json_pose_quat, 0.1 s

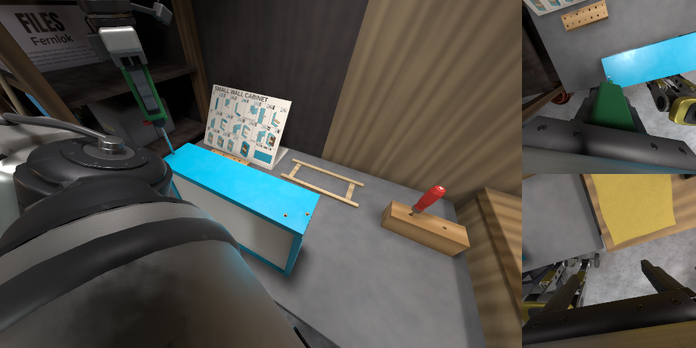R 358 -332 337, 0 0 -100, 26 -97 1, 110. L 153 508 399, 1 1 -100, -15 -99 -1, 42. Base. Head 50 44. Camera 92 60 542, 46 55 -69, 77 -64 0
{"right": {"position": [0.358, -0.332, 0.337], "rotation": [0.002, 0.992, 0.130, 0.001], "gripper": 0.110}, "left": {"position": [0.153, 0.508, 0.399], "rotation": [0.006, -0.997, 0.073, -0.007], "gripper": 0.042}, "base": [0.000, 0.000, 0.000], "head": [0.871, 0.769]}

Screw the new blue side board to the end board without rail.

{"right": {"position": [0.358, -0.330, 0.338], "rotation": [0.004, 0.992, 0.130, 0.000]}, "left": {"position": [0.154, 0.509, 0.386], "rotation": [0.000, -0.996, 0.084, -0.003], "gripper": 0.031}}
